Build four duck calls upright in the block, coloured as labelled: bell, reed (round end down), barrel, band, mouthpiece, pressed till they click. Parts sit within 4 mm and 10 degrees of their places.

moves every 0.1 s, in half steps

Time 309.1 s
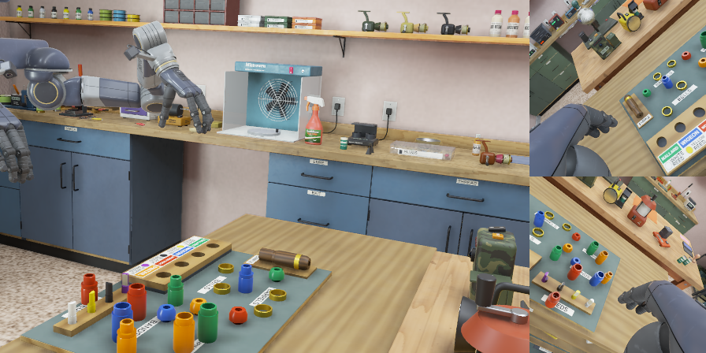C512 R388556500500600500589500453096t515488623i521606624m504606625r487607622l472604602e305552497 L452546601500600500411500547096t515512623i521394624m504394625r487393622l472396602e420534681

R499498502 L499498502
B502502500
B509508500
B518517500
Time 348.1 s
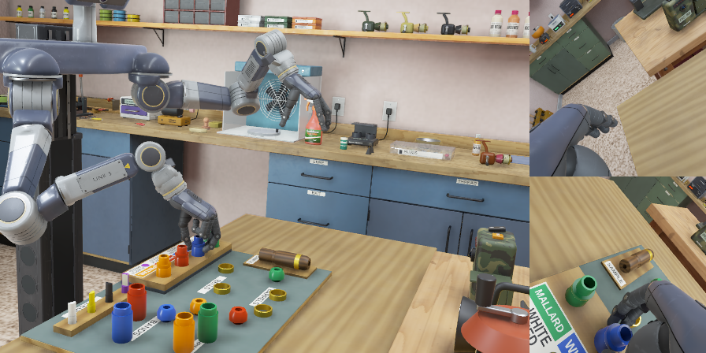C512 R469610569499600500600501504023t515526624i524565625m506564626r490543556l478542551e377591540 L529546640499600500405499531096t515512623i521394624m504394625r487393622l472396602e484536711

R497508501
R497508501
R497508501t502526491i498488496m500487494
R498498499t502530489i498486495m500486493
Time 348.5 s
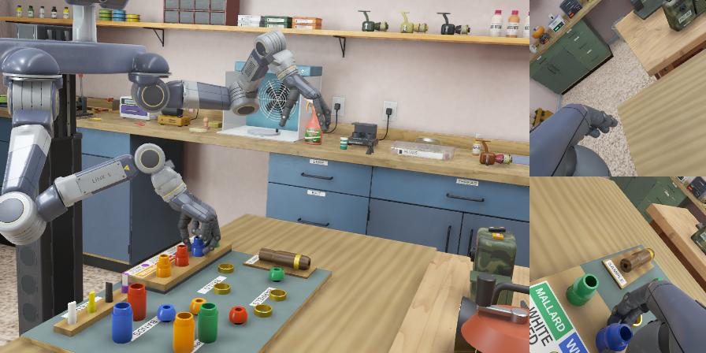C512 R468611569500600500600500504023t515526624i523564625m506563626r490543556l478542551e376591540 L529545640499600500405499531096t515512623i521394624m504394625r487393622l472396602e484536711

Rt503531488i498485495m500485493
hold
hold
hold
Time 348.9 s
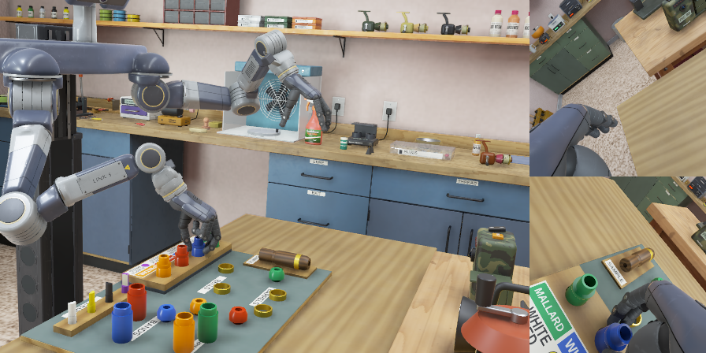C512 R469611568499600500600501504022t514527624i524564625m507564626r490543556l478542551e376591540 L529546640499600500405499531096t515512623i521394624m504394625r487393622l472396602e484536711

hold
R499500502t502523493i498489497m499488496
Rt501508498i499496499m500496499
Rt500499500i500501500m500501500
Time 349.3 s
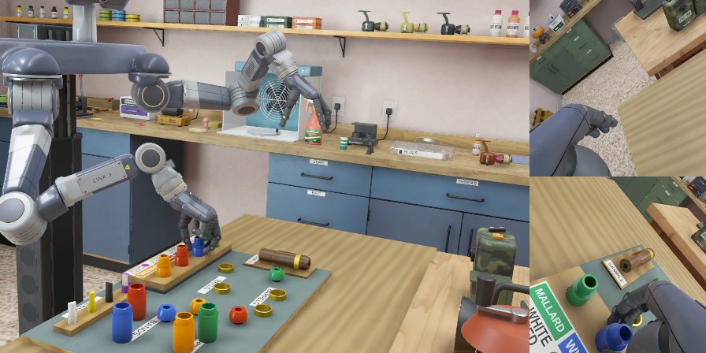C512 R469611569500600500600500504024t514526624i524565625m506564626r490543556l478542551e376591540 L529545640499600500405499531096t515512623i521394624m504394625r487393622l472396602e484536711

R497500501t500498500i500502500m500502500
Rt500497500i500503500m500503500
Rt500497500i500504500m500504500
Rt500492500i500510500m500511499r500498503l501498503
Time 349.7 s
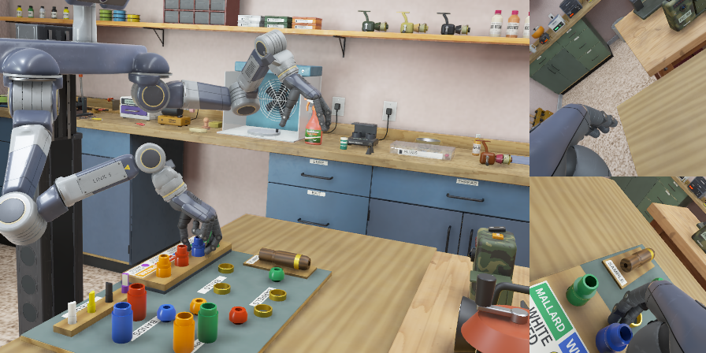C512 R469611569499600500600501504030t514523624i524568625m506568626r490543556l478542551e376591540 L529546640499600500405499531096t515512623i521394624m504394625r487393622l472396602e484536711

Rt501494500i500507500m500509499r500498506l501497504
Rt501496500r500499504l500499504
Ri500501500m500501500r500500502l500499502
Rr500500502l500500502
Rt500501500
Rt500501500r500500502l500500502
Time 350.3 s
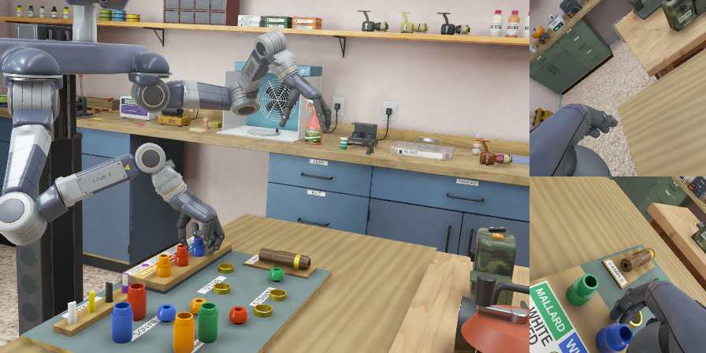C512 R469611569500600500600500504043t515518624i524575625m506576625r490541563l478540557e376591540 L529546640499600500405499531096t515512623i521394624m504394625r487393622l472396602e484536711

Rr500500502
Rr500500502l500500502
Rr500500502
R498494499
R497476501r500499501l501500501
R497456501r500499501
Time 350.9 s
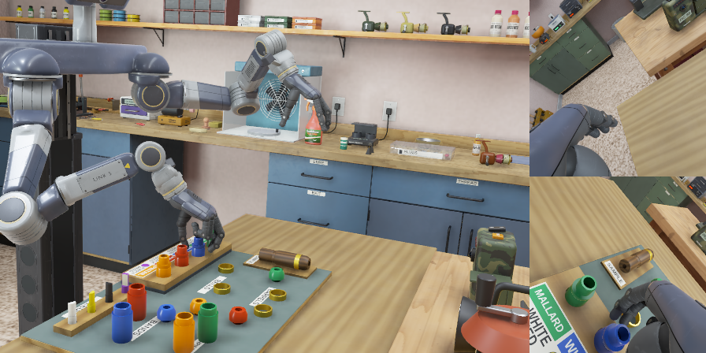C512 R468609569499600500600501504043t515518624i524575625m506576625r490541565l478540559e377590540 L529546640499600500405499531096t515512623i521394624m504394625r487393622l472396602e484536711

R498446499
R499448502l500499501
R499466502
hold
